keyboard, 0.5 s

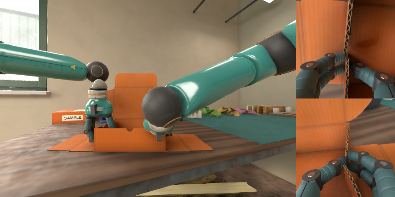R 37 125 383, 6 48 88, 100 2 -7, 0, tips 0 -5 145, 12 10 145, -12 10 146. L -167 145 353, 1 99 10, 100 -1 0, 0, tips 0 8 143, 12 -6 145, -12 -6 144. Base. Head 0 0. Camera 163, 0 -1 100, 100 0 0

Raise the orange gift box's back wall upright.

R> f2
